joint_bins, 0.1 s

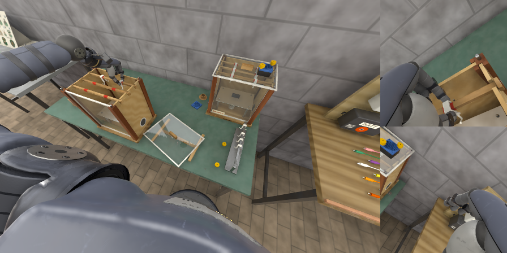R joints -7 125 28 102 111 -65 29, 496 -355 1274, 0 0 -100, 100 0 0, 96, tips 15 -12 123, 21 106 124, 4 106 125, -13 107 122, -28 104 102. L joints 30 94 -34 99 82 -49 16, 494 535 1024, 1 2 -100, -100 -9 -1, 7, tips 16 -29 124, 16 -57 126, 7 -45 63, -10 -43 56, -22 -42 51. Torso joints 719. Base. Head 21 56. Camera 116 25 1418, 52 20 -83, 36 -93 0

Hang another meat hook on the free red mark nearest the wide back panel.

128 128 128 128 128 128 128 255 128 128 128 128 128 128 128 128 128 128 128 128 128 128 128 128 128 128 128 128 128 128 0 128 128 128 128 128 128 128 128 128 128 128 128 128 128 128 128 128 128 128 128 128
